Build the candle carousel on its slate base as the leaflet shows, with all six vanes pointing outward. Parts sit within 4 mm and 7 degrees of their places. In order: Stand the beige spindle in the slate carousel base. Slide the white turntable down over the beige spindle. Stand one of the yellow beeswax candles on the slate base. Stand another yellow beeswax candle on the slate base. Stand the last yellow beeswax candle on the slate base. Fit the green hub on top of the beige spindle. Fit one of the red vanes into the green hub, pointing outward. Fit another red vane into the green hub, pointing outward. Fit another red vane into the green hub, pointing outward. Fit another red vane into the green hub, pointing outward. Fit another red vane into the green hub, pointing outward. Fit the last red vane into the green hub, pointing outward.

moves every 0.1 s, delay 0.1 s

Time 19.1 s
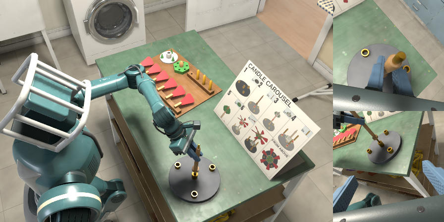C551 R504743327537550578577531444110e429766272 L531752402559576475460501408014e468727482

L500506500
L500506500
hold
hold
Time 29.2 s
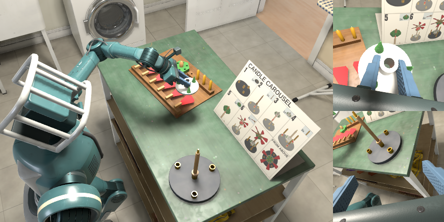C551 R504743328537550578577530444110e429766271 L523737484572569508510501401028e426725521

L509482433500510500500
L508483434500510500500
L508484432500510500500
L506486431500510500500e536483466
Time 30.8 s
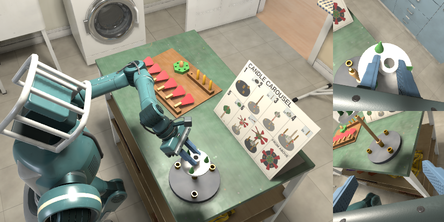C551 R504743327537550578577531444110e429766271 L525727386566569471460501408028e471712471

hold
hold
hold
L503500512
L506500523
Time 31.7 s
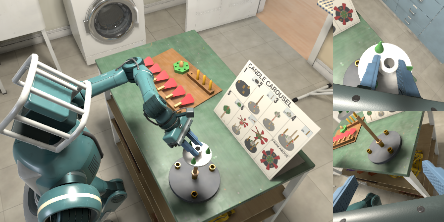C551 R504743327537550578577531444110e429766271 L528727398566569471460500408028e467715481

L503504514
L502504507
L501505503
L500508501
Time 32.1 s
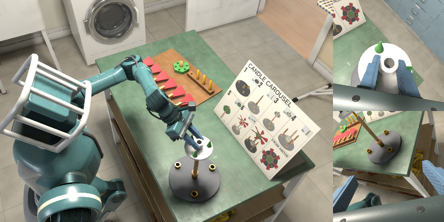C551 R504743328537550578577531444110e429766271 L529729403566569471460500408028e466717484

L500511500
L500513499
L500513500
L500513500
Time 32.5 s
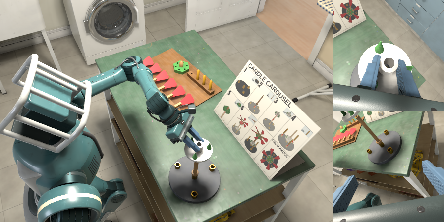C551 R504743327537550578577531444110e429766271 L529733403566569471460500408028e466719485

L500513500
L500512500
L499508500
hold
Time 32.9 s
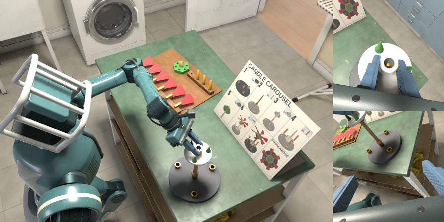C551 R504743327537550578577531444110e429766271 L529739403566569471460500408028e466722485

L500500500
hold
hold
hold
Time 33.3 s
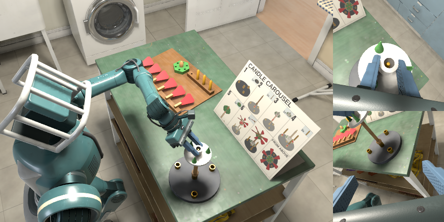C551 R504743327537550578577531444110e429766271 L529739403566569471460500408028e466722485

L500510500
L500521500
L500533500
L499538500e497518506
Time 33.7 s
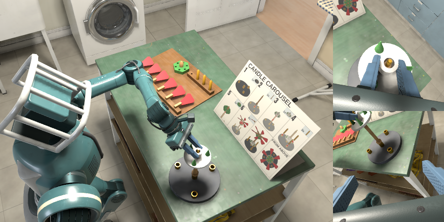C551 R504743327537550578577531444110e429766271 L529745403566569471460501408028e466725486

L499544500
L500544500
L500541500
L499535500
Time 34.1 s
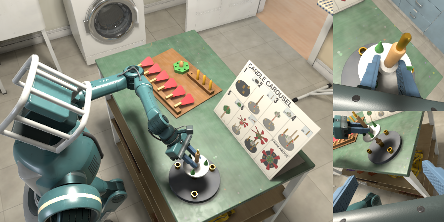C551 R504743328537550578577531444110e429766271 L529763403566569471460501408028e465733487

L499526500
L499518500
L500509500
L500503500500501500514
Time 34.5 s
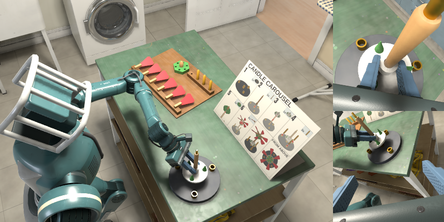C551 R504743328537550578577531444110e429766271 L529773403567569472460501408028e464740488

hold
hold
hold
hold
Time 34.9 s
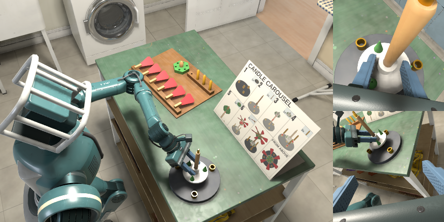C551 R504743328537550578577531444110e429766271 L529773403566569471459501409042e464741488

hold
L497497501
L493493503
L488487506
L484483509500499500500
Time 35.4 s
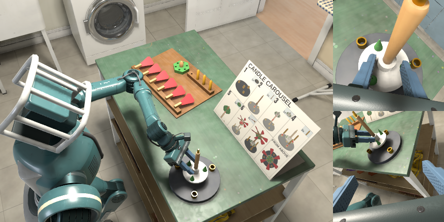C551 R504743327537550578577531444110e429766271 L526770404566569471459501409042e463740490

L481479516500498500500
L481478525500496501500e487485521
L487482536500494501500e482486525
L495488544500491501492e478490528
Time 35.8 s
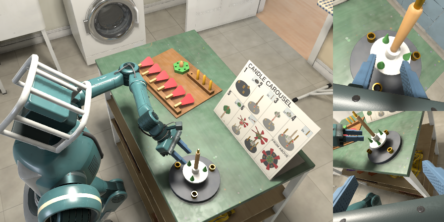C551 R504743327537550578577531444110e429766271 L519762414568569474464500407042e457734498

L503497551500489501500
L508500556500488502500
L510502563500486502500
L511503568500484502500
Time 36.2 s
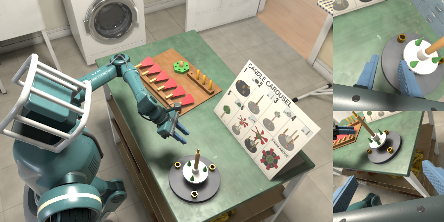C551 R504743327537550578577531444110e429766271 L521761433569570484478500403034e449734506

L512503571500483502500e470497522
L512502571500484502500e471496519
L512502571500484502500e475495515
L510503571500483502500
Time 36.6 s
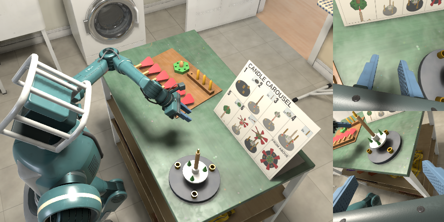C551 R504742327537550578577531444110e429766271 L525762463569572500501499400034e437733516

L511503572500483502500
L511501571500484502500
L511502570500484502500
L510503571501483501500
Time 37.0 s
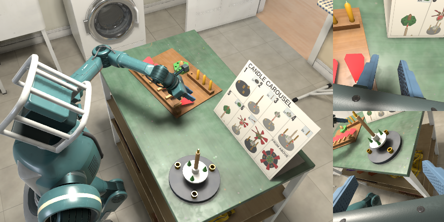C551 R504743327537550578577531444110e429766271 L529763493565574515524499403034e429732520

L510503571501483501500
L510502571500483502500e503495499
L510501567500485502500
L509501560501486501500
